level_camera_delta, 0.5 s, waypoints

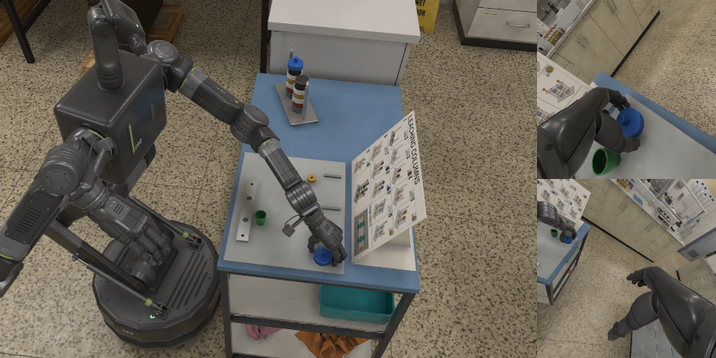R -237 857 560, 0 100 0, 95 0 -32, 96, tips 15 -12 123, 21 106 124, 4 106 125, -13 107 122, -28 104 102. L 208 1260 786, 0 100 0, -86 0 51, 61, tips 15 -8 124, 23 -84 125, 6 -85 125, -10 -40 66, -21 -39 59. Base. Camera 1283, 3 76 65, 100 -3 0

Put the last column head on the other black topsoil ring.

R500500500 L500500500500500500477t501482499i499511500m500510499r500500497l500500498 B500500500
